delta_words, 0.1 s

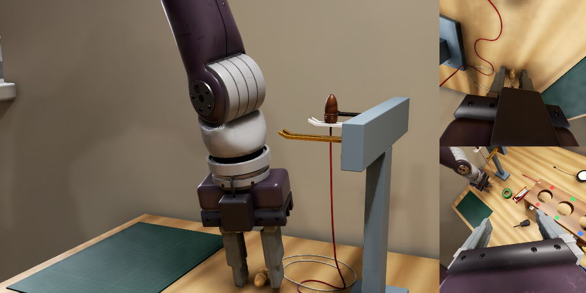R -171 13 326, 59 73 33, 38 11 -92, 94. L 43 268 620, 16 98 13, -94 11 32, 32. Base. Camera 1085, 0 19 98, 100 1 0

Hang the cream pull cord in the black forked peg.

R right 0 tipaway 0 L down 4 away 1 tipright 1 close 3 B500500500
